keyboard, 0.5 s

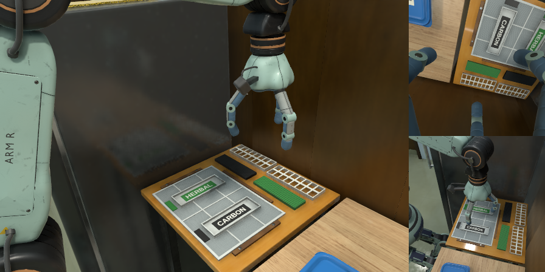R 104 265 528, 1 100 0, -40 1 92, 108, tips 0 -65 147, 52 30 147, -52 30 147. Base. Camera 1332, -3 46 89, 100 7 0

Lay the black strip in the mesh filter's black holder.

> a17 f58 w101 e26 x29 thumb 0 14 0 index -9 -6 0 middle 9 -6 0
